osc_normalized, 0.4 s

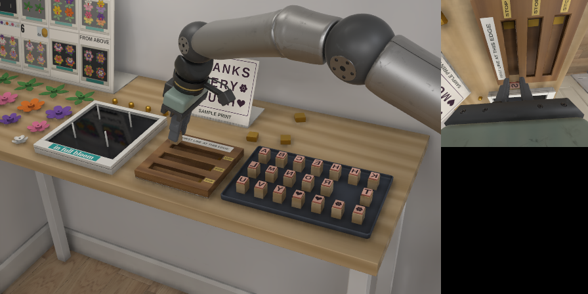R 790 -171 57, 30 0 -96, 0 100 0, 21. Base. Camera 204 720 705, 40 -74 -55, -89 -45 -4

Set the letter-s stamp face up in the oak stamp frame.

[0.009, -0.007, -0.066, -0.001, 0.014, -0.014, 1.00, 0.000, 0.000, 0.000]
